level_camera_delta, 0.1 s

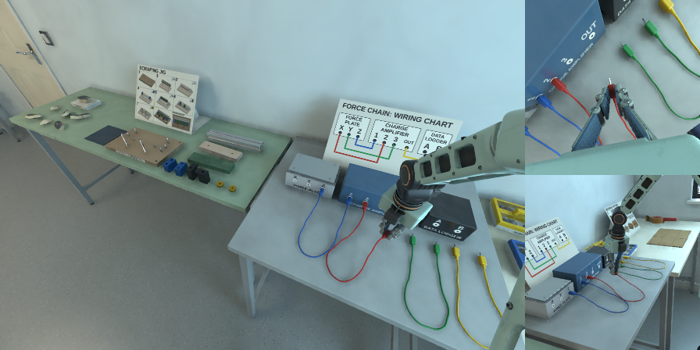R 387 600 381, 17 98 12, 58 0 -82, 13. Base. Camera 1521, 0 69 73, 100 0 0

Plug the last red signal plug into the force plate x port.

R468467510499494501487
